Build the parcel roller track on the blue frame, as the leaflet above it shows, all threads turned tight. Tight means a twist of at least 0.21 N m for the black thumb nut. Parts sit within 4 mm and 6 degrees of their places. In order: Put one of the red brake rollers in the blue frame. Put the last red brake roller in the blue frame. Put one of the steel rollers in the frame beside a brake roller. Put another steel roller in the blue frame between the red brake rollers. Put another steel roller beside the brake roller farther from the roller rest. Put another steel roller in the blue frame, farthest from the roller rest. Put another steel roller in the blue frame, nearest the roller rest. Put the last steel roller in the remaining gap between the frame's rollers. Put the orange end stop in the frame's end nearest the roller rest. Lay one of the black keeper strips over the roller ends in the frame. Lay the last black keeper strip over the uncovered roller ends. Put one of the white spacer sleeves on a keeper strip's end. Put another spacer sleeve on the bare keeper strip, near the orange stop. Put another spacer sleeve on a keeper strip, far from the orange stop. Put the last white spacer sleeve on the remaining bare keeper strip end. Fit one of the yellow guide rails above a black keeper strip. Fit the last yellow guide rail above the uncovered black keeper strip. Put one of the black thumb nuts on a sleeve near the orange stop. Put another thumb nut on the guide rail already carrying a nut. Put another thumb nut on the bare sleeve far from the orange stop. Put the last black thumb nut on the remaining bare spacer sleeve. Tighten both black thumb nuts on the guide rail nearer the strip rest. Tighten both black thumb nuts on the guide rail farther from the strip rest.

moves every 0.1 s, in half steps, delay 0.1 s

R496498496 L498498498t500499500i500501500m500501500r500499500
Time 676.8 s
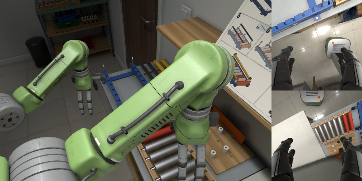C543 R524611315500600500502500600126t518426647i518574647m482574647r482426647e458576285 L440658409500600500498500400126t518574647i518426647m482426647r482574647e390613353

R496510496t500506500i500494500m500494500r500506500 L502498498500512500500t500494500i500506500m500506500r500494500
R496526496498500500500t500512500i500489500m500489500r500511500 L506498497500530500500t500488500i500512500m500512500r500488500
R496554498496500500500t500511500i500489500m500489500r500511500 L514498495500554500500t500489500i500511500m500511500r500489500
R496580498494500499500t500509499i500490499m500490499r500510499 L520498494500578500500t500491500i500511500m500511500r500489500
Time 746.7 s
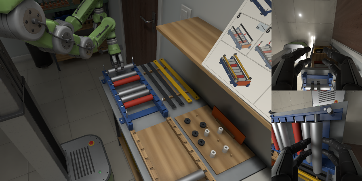C543 R466680496515592463466540585025t518480645i518521645m482521645r482480645e432613446 L437657565500600500592500538033t518525647i518475647m482475647r482525647e394619506

hold
hold
hold
hold
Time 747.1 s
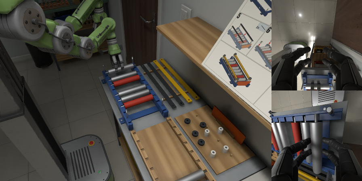C543 R466680496515592464466539585025t518480645i518521645m482521645r482480645e432613446 L437657565500600500592500538033t518525647i518475647m482475647r482525647e394619506

R500496496
R499496494
hold
hold
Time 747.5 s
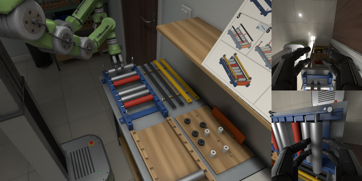C543 R466680496515592464466539585025t518480645i518521645m482521645r482480645e432613446 L437657565500600500592500538033t518525647i518475647m482475647r482525647e394619506

R500496498
hold
R500500496
R497504494
R497512494
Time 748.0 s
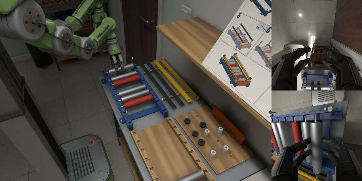C543 R466681496515592464466539585025t518480645i518521645m482521645r482480645e432613446 L437657565500600500592500538033t518525647i518475647m482475647r482525647e394619506

R498522496500498500500
R498524496
R498518496
R500510498
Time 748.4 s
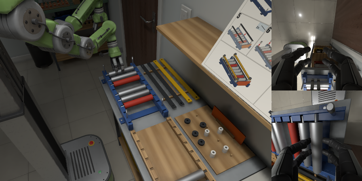C543 R466686496515592463465540585025t518480645i518521645m482521645r482480645e432612447 L437657565500600500592500538033t518525647i518475647m482475647r482525647e394619506

hold
hold
hold
Rt500511496i500484494m500483493r500516494
Rt500501500i500499500m500499500r500501500
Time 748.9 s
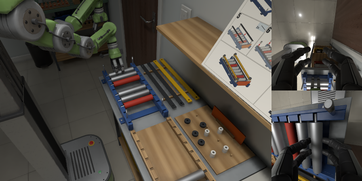C543 R466687496515592464465539585028t518478646i518522645m482522646r482478646e432612447 L437657565500600500592500538033t518525647i518475647m482475647r482525647e394619506

Rt500499500i500501500m500501500r500499500
Rt500499500i500501500m500501500r500499500
Ri500501500
hold
R498492498
R496482502
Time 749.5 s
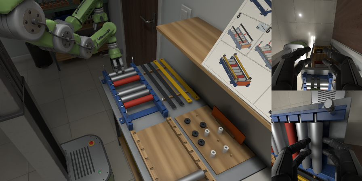C543 R466686496515592463465540585030t518477646i518523645m482523646r482477646e432612447 L437657565500600500592500538033t518525647i518475647m482475647r482525647e394619506

R496470504
R496458500t500499500m500502500r500499500
R504456480t500498501i500501501r500498501
R517462448500502500500t500497501i500502501m500503501r500497501
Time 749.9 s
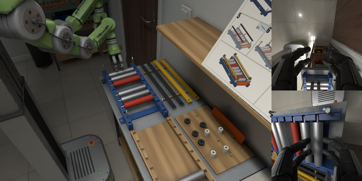C543 R466678496515592464465539585031t518477646i518524646m482524646r482477646e432614445 L437657565500600500592500538033t518525647i518475647m482475647r482525647e394619506

R531474421
R537486404
R539496396i500501500
R541500396498500500500
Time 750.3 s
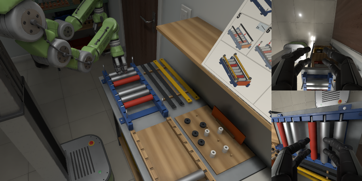C543 R473675477515592465466538586035t518475646i518525646m482526647r482475646e432624429 L438657565500600500592500538033t518525647i518475647m482475647r482525647e394619506

R541502396
R539502396
R539500398
R541500398
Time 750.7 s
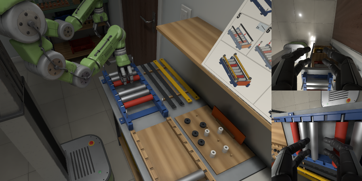C543 R482675455514592465465538586035t518474646i518526646m482526647r482474646e430630414 L437657565500600500592500538033t518525647i518475647m482475647r482525647e394619506

R541502396
R541502396
R539500398
R539500398
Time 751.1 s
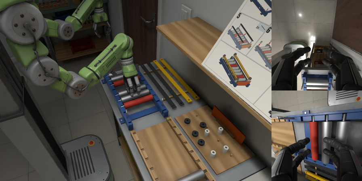C543 R491676433514592464465538586035t518474646i518526646m482526647r482474646e428633402 L437657565500600500592500538033t518525647i518475647m482475647r482525647e394619506

R541502398
R541502398
R539500398
R539500398
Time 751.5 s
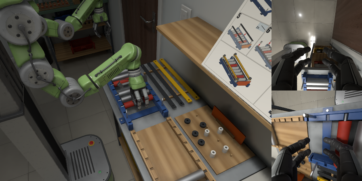C543 R500676411514592464466538586035t518474646i518526646m482526647r482474646e426635395 L437657565500600500592500538033t518525647i518475647m482475647r482525647e394619506

R539502398
R539500398
R541500400
R541500400
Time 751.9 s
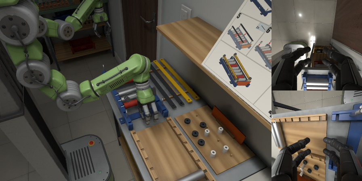C543 R508676391514592464466538586035t518474646i518526646m482526647r482474646e426635392 L437657565500600500592500538033t518525647i518475647m482475647r482525647e394619506

R541500398
R539500398
R539500400
R541500400
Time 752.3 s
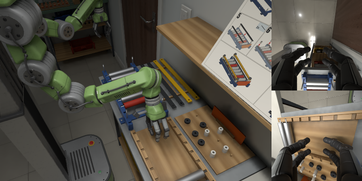C543 R518676367514592464466538586035t518474646i518526646m482526647r482474646e433634388 L437657565500600500592500538033t518525647i518475647m482475647r482525647e394619506

R541502400
R539506400
R539512404
R538520408
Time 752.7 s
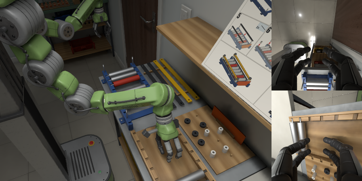C543 R526678345514592464466538586035t518474646i518526646m482526647r482474646e443632382 L438657565500600500592500538033t518525647i518475647m482475647r482525647e394619506

R531522421
R521516442
R513508467
R505504487
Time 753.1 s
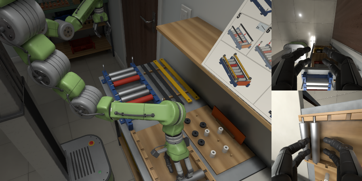C543 R532682332514592464465539586035t518474646i518526646m482526647r482474646e449629377 L438657565500600500592500538033t518525647i518475647m482475647r482525647e394619506

R500500498
hold
hold
hold
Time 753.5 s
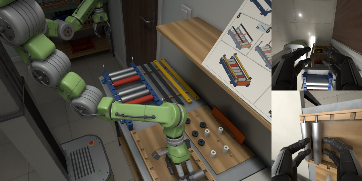C543 R532682331514592464466539585035t518474646i518526646m482526647r482474646e449629376 L438657565500600500592500538033t518525647i518475647m482475647r482525647e394619506

hold
hold
R498500502
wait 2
R498498500
hold
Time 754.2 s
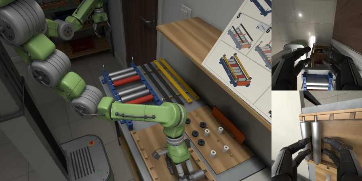C543 R532683332514592464466539585035t518474646i518526646m482526647r482474646e449629377 L438657565500600500592500538033t518525647i518475647m482475647r482525647e394619506

hold
R500504498
R500512496
R501524490
R503532488
R503528490
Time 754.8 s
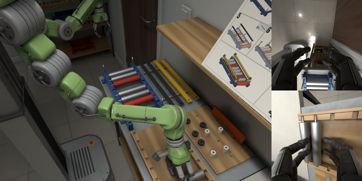C543 R533687330514592464466539585035t518474646i518526646m482526647r482474646e450629376 L438657565500600500592500538033t518525647i518475647m482475647r482525647e394619506

R501518492
R502508496
hold
R496498500
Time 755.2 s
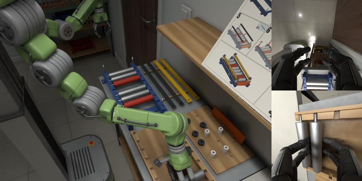C543 R533690329514592464466539585035t518474646i518526646m482526647r482474646e451628375 L438657565500600500592500538033t518525647i518475647m482475647r482525647e394619506

hold
Rt500502500i500498500m500497500r500502500
Rt500505500i500492500m500495500r500505500
Ri500495500m500495500
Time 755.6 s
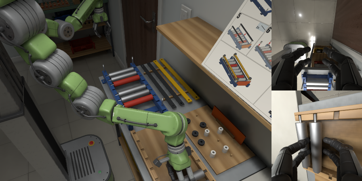C543 R533690329514592464466539585033t518476646i518525646m482525647r482475646e451628375 L438657565500600500592500538033t518525647i518475647m482475647r482525647e394619506

Rt500499500i500495500m500495500r500505500
Rt500504498i500494498m500494498r500506498
Rt500514495i500480493m500481493r500519493
Rt500524490i500469485m500469485r500531485
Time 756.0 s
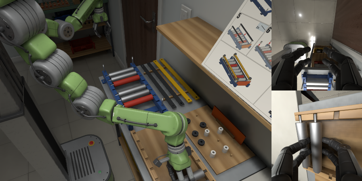C543 R533690329514592464466539585028t518477646i518521647m482521647r482478647e451628375 L438657565500600500592500538033t518525647i518475647m482475647r482525647e394619506

Rt500525489i500466482m500466482r500535482
Rm500466483
Ri500466483r500533484
R498496500
R498488500
R496476504
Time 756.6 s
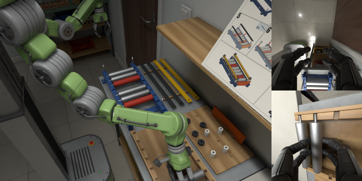C543 R533690329514592464466539585025t518479646i518520646m482520646r482479646e451628375 L438657565500600500592500538033t518525647i518475647m482475647r482525647e394619506

R492462519502500500500
R485452538504500502500
R474454561510500503500
R465464580517500506500
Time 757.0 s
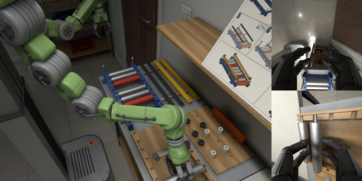C543 R531682335514593466465537586025t518479646i518520646m482520646r482479646e447630378 L438657565500600500592500538033t518525647i518475647m482475647r482525647e394619506

R460470590521500508500
R461472594521500510500
R461476594521500510500
R461476594523500510500
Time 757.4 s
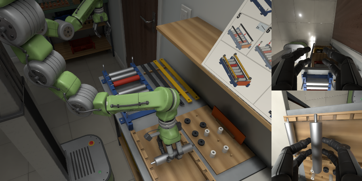C543 R523676355508598480464522590025t518479646i518520646m482520646r482479646e443631382 L437657565500600500592500538033t518525647i518475647m482475647r482525647e394619506

R459476594525500510500
R459474594523500510500
R459474596523500510500
R461476596523500510500
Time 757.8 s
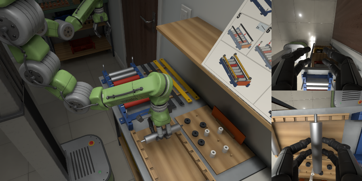C543 R515672373503600494463507593025t518479646i518520646m482520646r482479646e439631385 L438657565500600500592500538033t518525647i518475647m482475647r482525647e394619506

R461478594523500510500
R461478594525500510500
R461484594527500512500
R460494592527500512500
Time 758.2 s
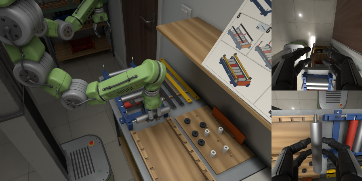C543 R506666397495599513463486592025t518479646i518520646m482520646r482479646e435629388 L438657565500600500592500538033t518525647i518475647m482475647r482525647e394619506

R462506588527500512500
R465518578525500510500
R475540559519500506500
R483558538513500505500
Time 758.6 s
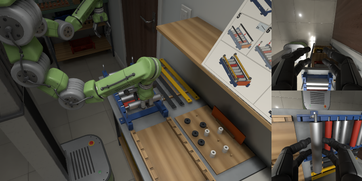C543 R498669415488595530465468588025t518479646i518520646m482520646r482479646e431633389 L437657565500600500592500538033t518525647i518475647m482475647r482525647e394619506

R490554523508500503500
R493540513506500501500
R494520505
R496506500
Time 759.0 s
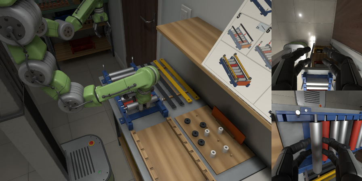C543 R496680420486593535466462586025t518479646i518520646m482520646r482479646e429636390 L438657565500600500592500538033t518525647i518475647m482475647r482525647e394619506

hold
hold
hold
R500502496
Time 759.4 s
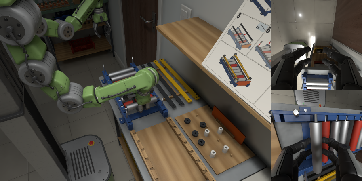C543 R496680421486593535466462586025t518479646i518520646m482520646r482479646e429636390 L437657565500600500592500538033t518525647i518475647m482475647r482525647e394619506

R497508494
R498518496
R498526496
R498524496500500498500
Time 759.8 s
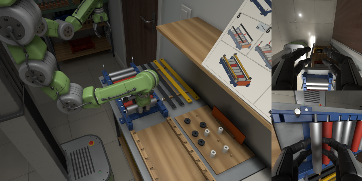C543 R496684420486593535466462586025t518479646i518520646m482520646r482479646e429636389 L437657565500600500592500538033t518525647i518475647m482475647r482525647e394619506

R498516498
R498506498
R498500498
hold
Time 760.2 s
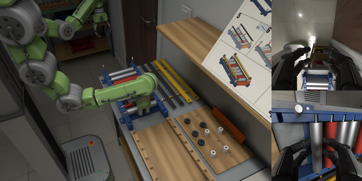C543 R496686420486593535465463586026t518479646i518520646m482521646r482479646e428637389 L437657565500600500592500538033t518525647i518475647m482475647r482525647e394619506

hold
Rt500512496i500481493m500482493r500518494
Rt500499500i500499500m500499500r500501500
Ri500501500m500501500r500499500
Rt500499500i500501500m500501500r500499500
Rt500499500i500501500m500501500r500499500
Rt500498500i500501500m500501500r500499500
Rr500498500
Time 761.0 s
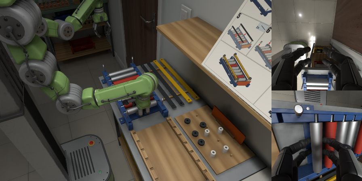C543 R496686420487593535465463586030t518477646i518523646m482523647r482477646e428637389 L437657565500600500592500538033t518525647i518475647m482475647r482525647e394619506

Rr500499500
R500494496t500501500
R501484494t500501500i500501500m500501500
R505470486498500500500t500500501i500502500m500502500r500499500
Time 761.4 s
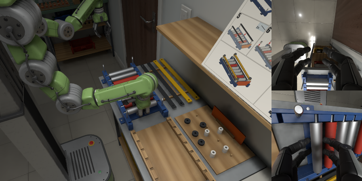C543 R496686419487593535465463586032t518476646i518524647m482524647r482476646e428637389 L437657565500600500592500538033t518525647i518475647m482475647r482525647e394619506

R508458475496500498500t500499501
R513458465487500495500t500498500
R518466452479500492500i500501500m500501500r500499500
R522476438475500490500t500499500
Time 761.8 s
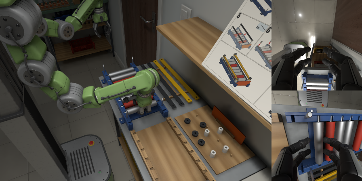C543 R499678413489595528465470588035t518475646i518525647m482525647r482475646e430635389 L437657565500600500592500538033t518525647i518475647m482475647r482525647e394619506

R529488423475500492500
R534496412475500492500
R538500408475500490500
R537502406475500490500
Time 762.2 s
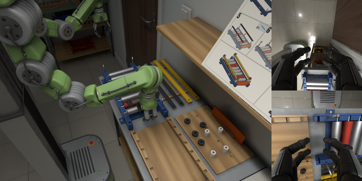C543 R506675395496599511463489592036t518474646i518526647m482526647r482474646e434633388 L437657565500600500592500538033t518525647i518475647m482475647r482525647e394619506

R537502404477500490500
R537500404477500490500
R537502406475500490500
R537502406475500490500
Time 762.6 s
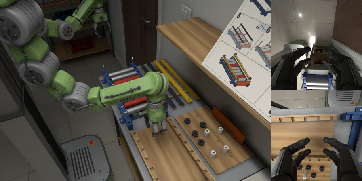C543 R514676374503600493463507593036t518474646i518526647m482526647r482474646e439632385 L438657565500600500592500538033t518525647i518475647m482475647r482525647e394619506

R537502406477500490500
R537502406477500490500
R537502406475498488500
R537504406477498490500
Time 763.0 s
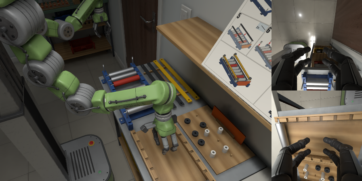C543 R523676353509597477464525590036t518474646i518526647m482526647r482474646e443631381 L438657565500600500592500538033t518525647i518475647m482475647r482525647e394619506

R537506406479500490500
R538512408485500491500
R536520408491500495500
R531520421
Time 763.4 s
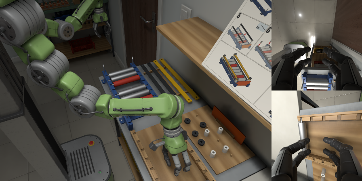C543 R531679332514592465465538586036t518474646i518526647m482526647r482474646e450628375 L437657565500600500592500538033t518525647i518475647m482475647r482525647e394619506

R523516444
R513508467
R503502488
R500498498
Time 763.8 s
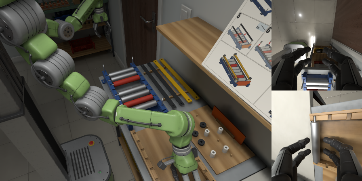C543 R536682321514592464466539585036t518474646i518526647m482526647r482474646e455625371 L438657565500600500592500538033t518525647i518475647m482475647r482525647e394619506

hold
hold
hold
R500504500
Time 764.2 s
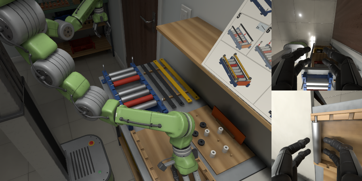C543 R536682321515592464466539585036t518474646i518526647m482526647r482474646e455625371 L437657565500600500592500538033t518525647i518475647m482475647r482525647e394619506

R500508498
R501514494
R501520492
R503524492
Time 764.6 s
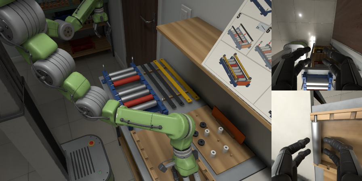C543 R537684320514592464466539585036t518474646i518526647m482526647r482474646e456625371 L438657565500600500592500538033t518525647i518475647m482475647r482525647e394619506

R503524490
R501518492
R499512494
hold
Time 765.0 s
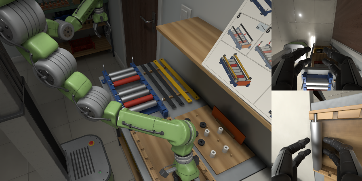C543 R538689319514592464466539585036t518474646i518526647m482526647r482474646e457624370 L438657565500600500592500538033t518525647i518475647m482475647r482525647e394619506

hold
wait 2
Rt500503500i500497500m500497500r500502500
Rt500505500i500495500m500495500r500508500
Rt500505500i500495500m500495500r500505500
